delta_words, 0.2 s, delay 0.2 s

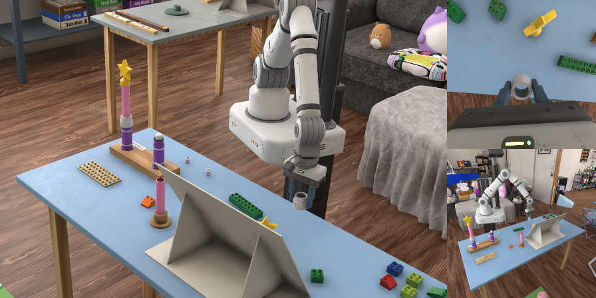R 265 937 1474, 0 100 -1, -82 0 57, 43. Camera 1035, 2 47 88, 100 -5 0

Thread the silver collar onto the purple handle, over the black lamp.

R left 81 up 30 away 62 cw 4 close 4
